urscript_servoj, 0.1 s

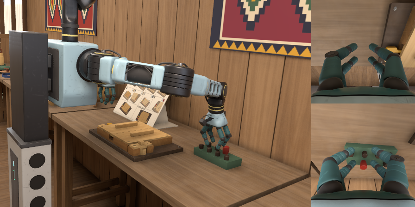R joints 88 70 -99 94 -94 70 109, 507 -382 896, 15 3 -99, -10 100 1, 37, tips 18 -26 131, 19 26 131, -19 26 131, -19 -26 131. L joints 91 79 -97 125 -93 85 -43, 381 298 934, 0 0 -100, 0 -100 0, 25, tips 18 20 131, 19 -21 131, -19 -21 131, -19 21 131. Torso joints 696. Base. Camera -431 -1203 1313, 59 78 -22, 80 -59 6
servoj([1.5298, 1.2223, -1.7291, 1.6404, -1.6375, 1.2292, 1.9057]) # right
rq_move(172) # right
set_thumb([0.018, -0.026, 0.131]) # right
set_index([0.019, 0.026, 0.131]) # right
set_middle([-0.019, 0.026, 0.131]) # right
set_ring([-0.019, -0.026, 0.131]) # right
servoj([1.5893, 1.3745, -1.6909, 2.1891, -1.6297, 1.4859, -0.7554]) # left
rq_move(198) # left
set_thumb([0.018, 0.020, 0.131]) # left
set_index([0.019, -0.021, 0.131]) # left
set_middle([-0.019, -0.021, 0.131]) # left
set_ring([-0.019, 0.021, 0.131]) # left
set_torso([0.696])
set_base([0.000, 0.000, 0.0000])

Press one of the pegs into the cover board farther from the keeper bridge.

servoj([1.5145, 1.0755, -1.7133, 1.3539, -1.6191, 1.2811, 2.1597]) # right
set_thumb([0.018, -0.026, 0.130]) # right
set_index([0.019, 0.027, 0.131]) # right
set_middle([-0.019, 0.025, 0.131]) # right
set_thumb([0.018, 0.021, 0.131]) # left
set_index([0.019, -0.020, 0.131]) # left
set_middle([-0.019, -0.020, 0.131]) # left
